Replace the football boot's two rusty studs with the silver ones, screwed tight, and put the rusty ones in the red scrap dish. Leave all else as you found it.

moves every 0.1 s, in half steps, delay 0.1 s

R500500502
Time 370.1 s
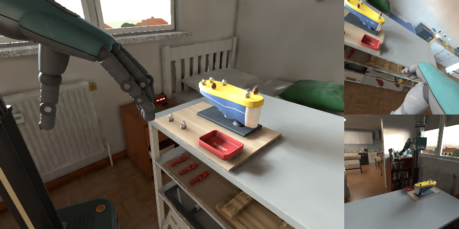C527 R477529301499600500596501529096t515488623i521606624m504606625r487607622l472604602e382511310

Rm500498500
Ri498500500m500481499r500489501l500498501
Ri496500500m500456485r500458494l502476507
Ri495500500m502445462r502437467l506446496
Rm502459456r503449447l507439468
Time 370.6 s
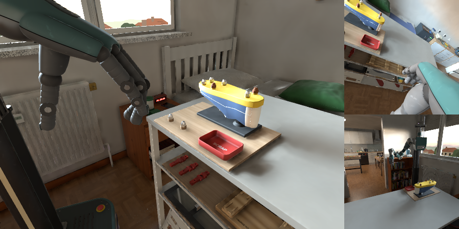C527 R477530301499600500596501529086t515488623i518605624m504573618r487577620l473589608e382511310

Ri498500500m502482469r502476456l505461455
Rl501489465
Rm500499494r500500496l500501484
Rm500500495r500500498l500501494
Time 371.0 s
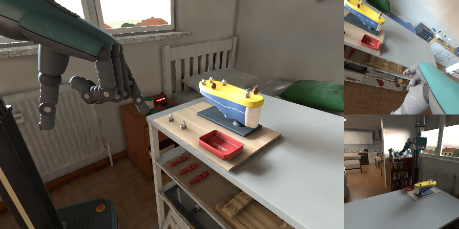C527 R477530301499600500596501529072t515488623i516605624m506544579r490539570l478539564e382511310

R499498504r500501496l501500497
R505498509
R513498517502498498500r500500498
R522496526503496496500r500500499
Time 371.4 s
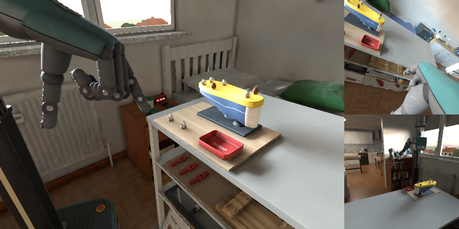C527 R478529302500600500596500530072t515488623i516605624m506544574r490540567l479539560e382511310

R530494538505494497500
R536492549505494497500
R543490558505492495500
R549486567507490493500
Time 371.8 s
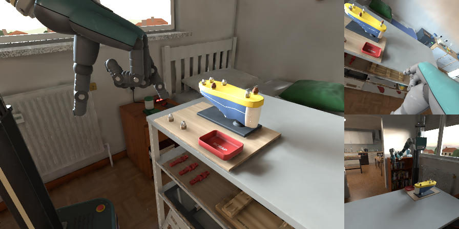C527 R485528311502600503594497534072t515488623i516605624m506544574r490540566l479539560e387512310

R552480576507490493500e548502494
R552478584507488493500e552500495
R553474592507486493500e559500498
R552470598508486491500e563498499
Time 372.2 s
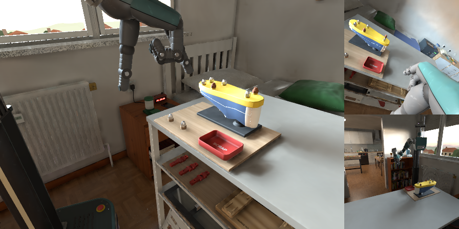C527 R497524328506599509590491542072t515488623i516605624m506544574r490540566l479539560e398513309

R547464604508486491500e563494497
R542462609508484491500e567488498
R537460612507484493500e569484498
R529458611505484493500e571480498
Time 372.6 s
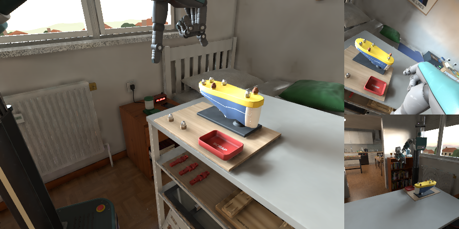C527 R508517351510598514584484551072t515488623i516605624m506544574r490540566l479539560e412511309

R522458609503484492500e569476498
R514460606503484492500e567470498
R506464603501486494500e566464495
R498468595501486496500e564460493
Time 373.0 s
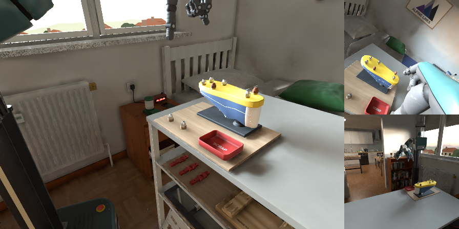C527 R513508374513598517577479560072t515488623i516605624m506544574r490540566l479539560e428506309

R493474584499488496500e558454492
R489480575496490497500e555450489
R485486564496490497500e549446488
R483494552496492499500e543442487
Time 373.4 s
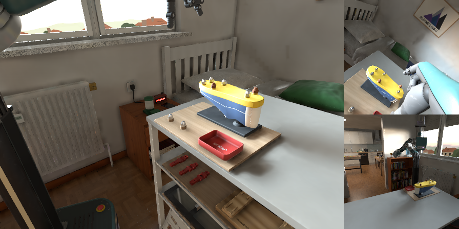C527 R512503392514598515571480567072t515488623i516605624m506544574r490540566l479539560e442496308

R483500540494496499500e537440486
R483504529492498501500e532438481
R485510518493500503500e525438482
R487514506493502503500e518440481
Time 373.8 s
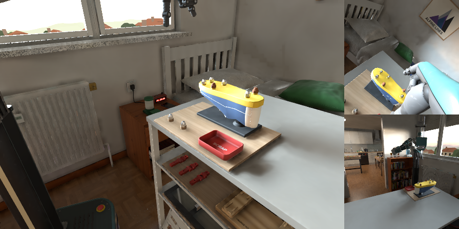C527 R509504399513599510569483570072t515488623i516605624m506544574r490540566l479539560e451483305

R487518496493504503500e512442480
R488518488493508503500e508444479
R489520480493510503500e503446480
R490520474495510505500e497450481
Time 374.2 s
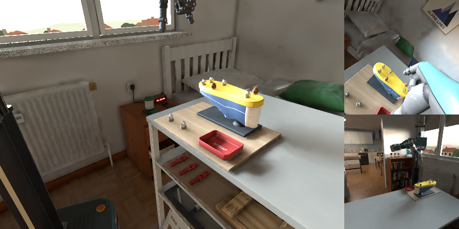C527 R507508397511599505573488568072t515488623i516605624m506544574r490540566l479539560e454471301

R491520470495510505500e493454481
R491520468495512505500e491458480
R492518466497512506500e489460482
R492516466499512506500e485466481
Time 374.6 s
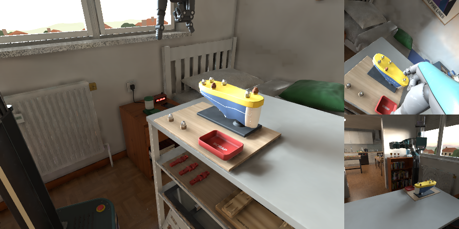C527 R506513390508600500579494561072t515488623i516605624m506544574r490540566l479539560e454461297

R490516466499514506500e485470483
R489516468499512506500e484476485
R491514470499512504500e484478485
R492512474499510504500e486482487
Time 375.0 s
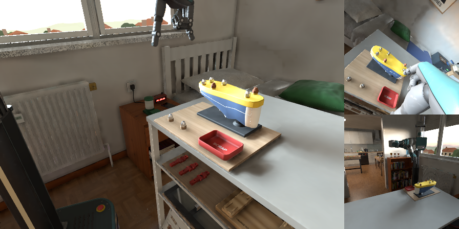C527 R504516382503600500584497554072t515488623i516605624m506544574r490540566l479539560e451454294

R492510478499510504500e488486490
R491510480499508504500e488488490
R493506484500506502500e489490492
R494504489502506502500e489494492
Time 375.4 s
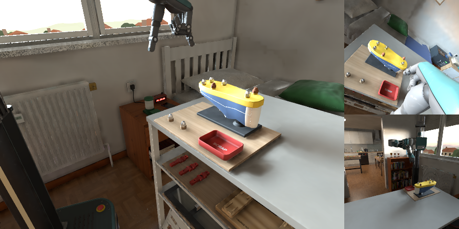C527 R503519377501600499588500548072t515488623i516605624m506544574r490540566l479539560e448451292

R495502493e492498497
R496502497500502500500e495496495
R496500499
hold
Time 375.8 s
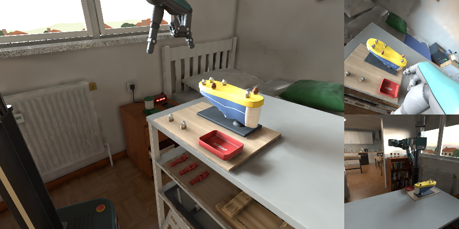C527 R503520375500600500589500545072t515488623i516605624m506544574r490540566l479539560e447450291

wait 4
R495498503
hold
R495498503
hold
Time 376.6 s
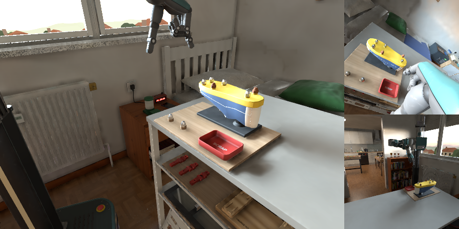C527 R502519375500600500589500545072t515488623i516605624m506544574r490540566l479539560e447450291

hold
B501499501
B505495509
R498500502 B513488524
B523481542
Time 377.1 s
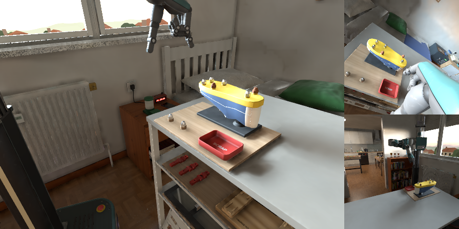C527 R503519376500600500589500546072t515488623i516605624m506544574r490540566l479539560e449450291

B531474555
B536470564
B538469566
B537470564
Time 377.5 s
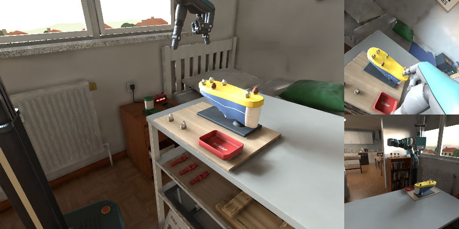C527 R520519390500600500580500559072t515488623i516605624m506544574r490540566l479539560e479450298

B532474556
B524480544
B515487528
B506495512
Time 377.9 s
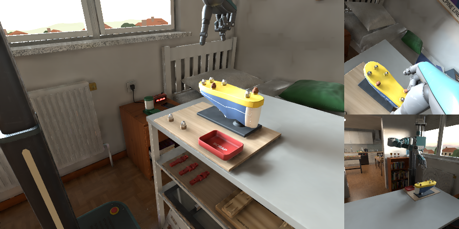C527 R537520409500600500569500572072t515488623i516605624m506544574r490540566l479539560e512450311

hold
hold
hold
hold
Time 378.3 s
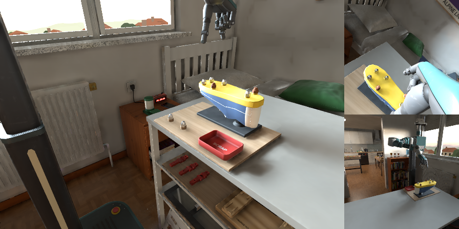C527 R536519412500600500568500574072t515488623i516605624m506544574r490540566l479539560e515450313

hold
hold
hold
hold
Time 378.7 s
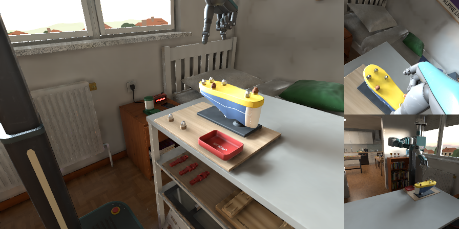C527 R537520412500600500568500574072t515488623i516605624m506544574r490540566l479539560e515450313

hold
hold
Re497506495
R498498502e497510495
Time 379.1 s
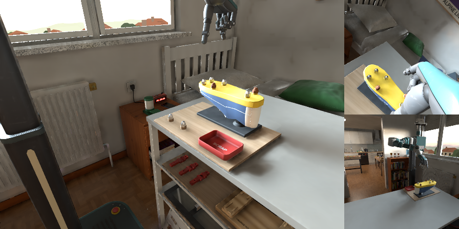C527 R537519412500600500568500574072t515488623i516605624m506544574r490540566l479539560e515450313

Re497512495
Re497512495
Re495516493
Re495520493
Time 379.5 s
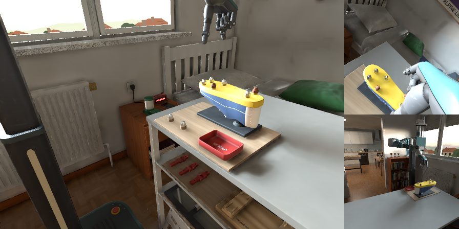C527 R537519412500600500568500574072t515488623i516605624m506544574r490540566l479539560e515452313

Re495522491
Re495526493
Re495528493
Re495528493
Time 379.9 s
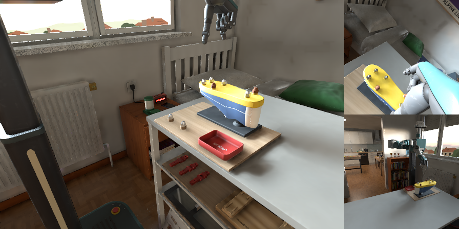C527 R537519412500600500568500574072t515488623i516605624m506544574r490540566l479539560e514457312

Re495528493
Re497528493
R498498500e497528495
Re497530495
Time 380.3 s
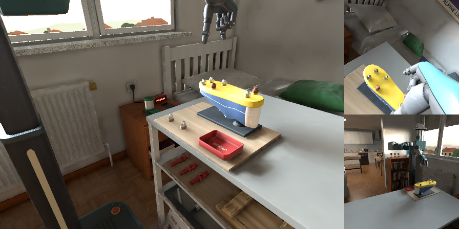C527 R537519412500600500568500574072t515488623i516605624m506544574r490540566l479539560e514463311

Re497530495
Re498528498
Re498526498
Re496524499
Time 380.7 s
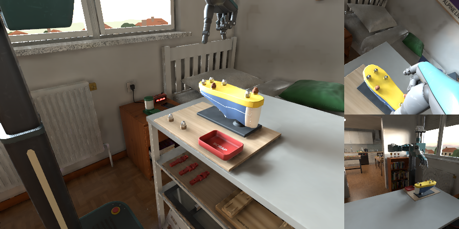C527 R537519412500600500568500574072t515488623i516605624m506544574r490540566l479539560e513470311

Re498526498
Re498528500
Re500530500
Re498530498
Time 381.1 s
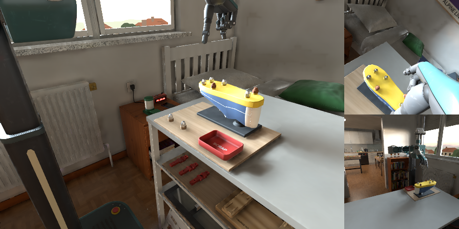C527 R537519412500600500568500574072t515488623i516605624m506544574r490540566l479539560e513475311

Re500528502
Re500530502
Re502534502
R496500501e500530500
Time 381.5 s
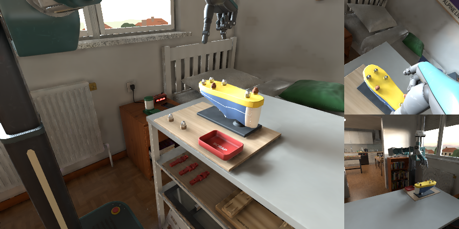C527 R537519412500600500568500574072t515488623i516605624m506544574r490540566l479539560e514482311

Re501528504
Re501532504
Re503534505
Re502528502
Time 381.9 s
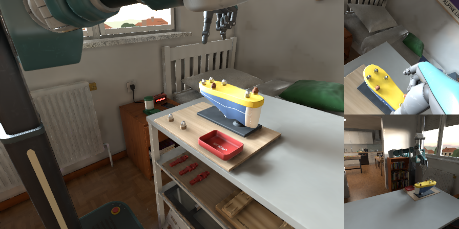C527 R537519412500600500568500574072t515488623i516605624m506544574r490540566l479539560e514488313

R498500500e500520502
R498500502e500516500
Re502514502
Re500510500
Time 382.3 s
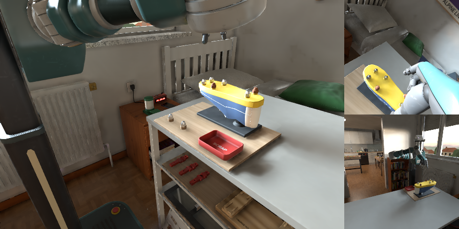C527 R537519412500600500568500574072t515488623i516605624m506544574r490540566l479539560e515493314

hold
Re498506498
hold
hold
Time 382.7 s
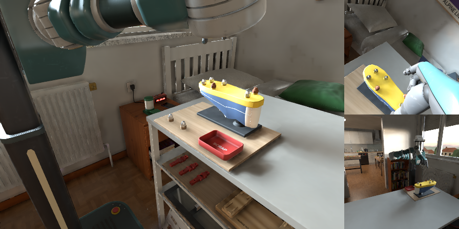C527 R537519412500600500568500574072t515488623i516605624m506544574r490540566l479539560e515494314

hold
R499522508500516500500t500501500i500499500
R502544514500532500500t500506502i500494502
R502560523498536500500t500512501i500489501
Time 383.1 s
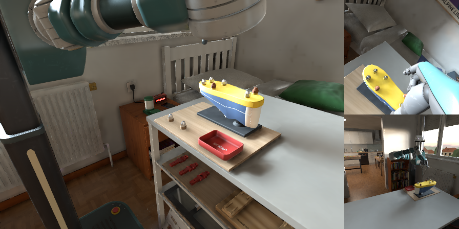C527 R537521412500600500571500570071t515488623i516605624m506544574r490540566l479539560e516495315

R501568527498536498500t500515501i500485501
R501572527500538498500i500488500
R504570525500538500500t500510500i500490500
R504564523500538500500t500512500i500488500e524510549
